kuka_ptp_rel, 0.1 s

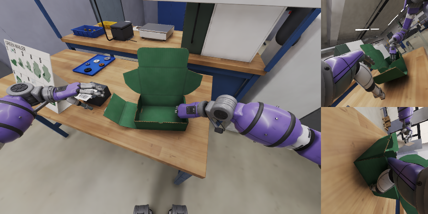R joints 70 55 -63 114 58 -40 -48, 505 -116 24, 57 -2 -82, 0 100 -3, 5, tips 15 33 124, 21 54 125, 4 53 125, -12 52 121. L joints 54 55 -16 72 134 -81 -85, 502 292 124, 17 -63 -75, -20 73 -66, 91, tips 15 6 124, 21 -99 126, 4 -99 125, -12 -101 122. Torso joints 401. Base. Head 0 50. Camera 172 0 476, 64 0 -77, 0 -100 0

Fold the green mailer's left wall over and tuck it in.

R: PTP_REL {A1 -0.04, A2 -0.03, A3 -0.03, A4 -0.06, A5 -0.02, A6 0.04, A7 -0.03}
R: GRIP(0.0)
L: PTP_REL {A1 -0.71, A2 -1.68, A3 -1.04, A4 -2.81, A5 1.53, A6 0.25, A7 -3.49}
L: GRIP(69.8)
L: SET_thumb({thumb_x 0.1, thumb_y -4.2, thumb_z 0.1})
L: SET_index({index_x 0.0, index_y 4.1, index_z 0.1})
L: SET_middle({middle_x 0.0, middle_y 4.4, middle_z 0.0})
L: SET_ring({ring_x 0.0, ring_y 3.2, ring_z 0.0})
